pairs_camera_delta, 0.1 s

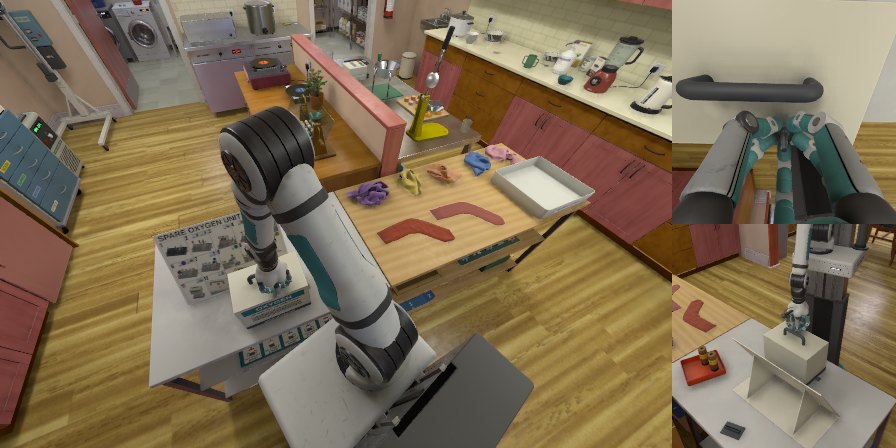R -209 219 886, 0 64 77, 87 38 -31, 20, tips 0 -17 146, 17 -5 146, 10 15 147, -11 15 146, -17 -6 146. Base. Camera 1018, 0 -64 -77

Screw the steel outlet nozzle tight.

position x=+1 y=-2 z=-3 rotation rx=+0.0 ry=+0.5 rz=+0.6 grip=+1 thumb thumb_x=+0 thumb_y=-1 thumb_z=+0 index index_x=+1 index_y=+0 index_z=+0 middle middle_x=+0 middle_y=+1 middle_z=+0 ring ring_x=-1 ring_y=+0 ring_z=+0 little little_x=+0 little_y=-1 little_z=+0 | base forward=+0 left=+0 turn_left=+0.0
